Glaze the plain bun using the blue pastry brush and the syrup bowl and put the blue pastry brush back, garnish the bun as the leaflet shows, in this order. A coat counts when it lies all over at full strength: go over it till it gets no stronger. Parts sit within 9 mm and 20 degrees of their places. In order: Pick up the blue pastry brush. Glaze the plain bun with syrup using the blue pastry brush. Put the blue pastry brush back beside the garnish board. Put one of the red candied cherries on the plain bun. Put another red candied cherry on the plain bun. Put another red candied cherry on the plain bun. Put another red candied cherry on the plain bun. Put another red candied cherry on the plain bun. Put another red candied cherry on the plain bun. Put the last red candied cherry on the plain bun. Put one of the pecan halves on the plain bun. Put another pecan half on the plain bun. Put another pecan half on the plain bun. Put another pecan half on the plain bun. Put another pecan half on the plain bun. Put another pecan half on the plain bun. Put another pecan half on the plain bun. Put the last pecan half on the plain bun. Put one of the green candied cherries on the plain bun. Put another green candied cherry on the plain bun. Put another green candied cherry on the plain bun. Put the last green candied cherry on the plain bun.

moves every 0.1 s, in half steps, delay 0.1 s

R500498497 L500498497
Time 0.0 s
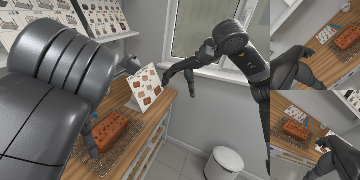C531 R539566357500600500424500565096t515488623i521606624m504606625r487607622l472604602e621563351 L468563299500600500576500435096t515512623i521394624m504394625r487393622l472396602e472550213

B502499498
B508495493
B515491485
B523486478
B530481472
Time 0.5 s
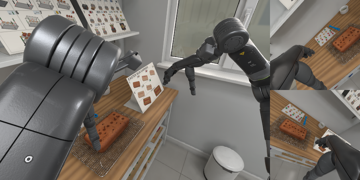C531 R542565362500600500426500568096t515488623i521606624m504606625r487607622l472604602e622563353 L468563306500600500574500433096t515512623i521394624m504394625r487393622l472396602e471550219

B536477466
B541473459
B546470454
B551466450
B553464448
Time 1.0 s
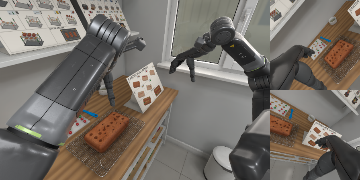C531 R554566392500600500437500578096t515488623i521606624m504606625r487607622l472604602e632563369 L473563347500600500563500422096t515512623i521394624m504394625r487393622l472396602e463550257

B555463446
B557462444
B558462443
B557462443
B555463445
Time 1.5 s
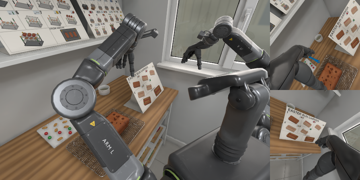C531 R580566429500600500455500589096t515488623i521606624m504606625r487607622l472604602e651563390 L491563403500600500545500411096t515512623i521394624m504394625r487393622l472396602e462550316

B553465448
B549467452
B545470456
B540474461
B534479467
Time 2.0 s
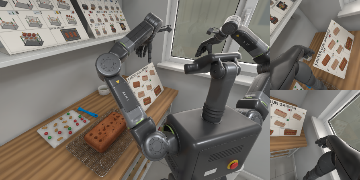C531 R609566457500600500473500596096t515488623i521606624m504606625r487607622l472604602e672563405 L517563447500600500528500404096t515512623i521394624m504394625r487393622l472396602e472550369

B528483473
B521487480
B514491487
B506496494
hold
